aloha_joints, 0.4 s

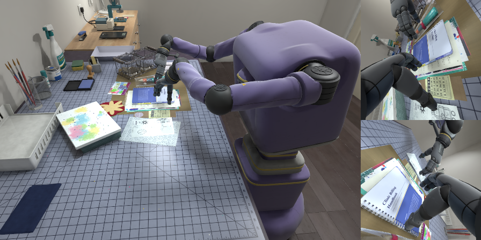R joints 54 40 -23 90 87 -75 -69, 609 -255 88, 38 16 -91, 6 98 20, 83, tips 17 -11 104, 26 92 107, 7 92 107. L joints 97 9 -91 86 57 -62 21, 588 -56 81, 22 20 -96, -54 84 6, 83, tips 17 11 104, 26 -92 107, 7 -92 107. Torso joints 212. Camera 600 853 646, -8 -79 -61, -100 9 2
[1.700, 0.155, -1.580, 1.500, 1.001, -1.080, 0.369, 1.00, 0.017, 0.011, 0.104, 0.026, -0.092, 0.107, 0.007, -0.092, 0.107, 0.939, 0.700, -0.400, 1.567, 1.513, -1.316, -1.209, 1.00, 0.017, -0.011, 0.104, 0.026, 0.092, 0.107, 0.007, 0.092, 0.107, 0.212]

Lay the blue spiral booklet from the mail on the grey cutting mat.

[1.696, 0.132, -1.601, 1.480, 0.986, -1.063, 0.313, 1.00, 0.017, 0.011, 0.104, 0.026, -0.092, 0.107, 0.007, -0.092, 0.107, 0.955, 0.687, -0.428, 1.545, 1.499, -1.332, -1.323, 1.00, 0.017, -0.011, 0.104, 0.026, 0.092, 0.107, 0.007, 0.092, 0.107, 0.212]
